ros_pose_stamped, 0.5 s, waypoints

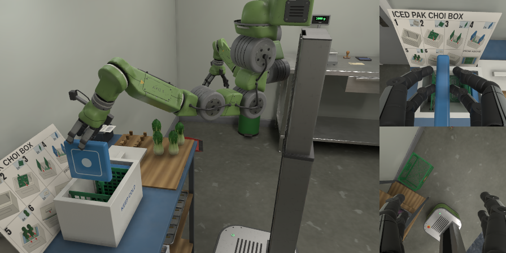R 361 -485 187, 10 -11 -99, -77 -64 -1, 126, tips 18 -74 147, 18 74 147, -18 74 147, -18 -74 147. L 537 545 332, 56 6 -82, 12 -99 1, 33, tips 18 24 147, 18 -24 147, -18 -18 147, -18 19 147. Base. Camera -26 1199 759, 28 -86 -44, -95 -31 -1
right_pose: {position: {x: 0.3613, y: -0.4847, z: 0.1872}, orientation: {x: 0.902, y: -0.425, z: 0.070, w: 0.026}}
right_gripper: {position: 0.1261}
right_thumb: {thumb_x: 0.0184, thumb_y: -0.0738, thumb_z: 0.1467}
right_index: {index_x: 0.0184, index_y: 0.0737, index_z: 0.1467}
right_middle: {middle_x: -0.0184, middle_y: 0.0737, middle_z: 0.1467}
right_ring: {ring_x: -0.0184, ring_y: -0.0737, ring_z: 0.1467}
left_pose: {position: {x: 0.5370, y: 0.5451, z: 0.3318}, orientation: {x: -0.953, y: -0.059, z: -0.296, w: 0.014}}
left_gripper: {position: 0.0328}
left_thumb: {thumb_x: 0.0184, thumb_y: 0.0244, thumb_z: 0.1468}
left_index: {index_x: 0.0184, index_y: -0.0244, index_z: 0.1467}
left_middle: {middle_x: -0.0184, middle_y: -0.0184, middle_z: 0.1473}
left_ring: {ring_x: -0.0184, ring_y: 0.0185, ring_z: 0.1473}
base: {forward: 0.0000, left: 0.0000, turn_left: 0.000}

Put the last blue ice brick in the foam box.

right_pose: {position: {x: 0.3611, y: -0.4845, z: 0.1872}, orientation: {x: 0.902, y: -0.425, z: 0.070, w: 0.026}}
right_index: {index_x: 0.0184, index_y: 0.0736, index_z: 0.1467}
right_middle: {middle_x: -0.0184, middle_y: 0.0736, middle_z: 0.1467}
left_pose: {position: {x: 0.5206, y: 0.6041, z: 0.3220}, orientation: {x: -0.953, y: -0.060, z: -0.296, w: 0.017}}
left_gripper: {position: 0.0331}
left_thumb: {thumb_x: 0.0184, thumb_y: 0.0244, thumb_z: 0.1471}
left_index: {index_x: 0.0184, index_y: -0.0239, index_z: 0.1468}
left_middle: {middle_x: -0.0184, middle_y: -0.0036, middle_z: 0.1417}
left_ring: {ring_x: -0.0184, ring_y: 0.0028, ring_z: 0.1414}
base: {forward: 0.0002, left: 0.0001, turn_left: 0.000}
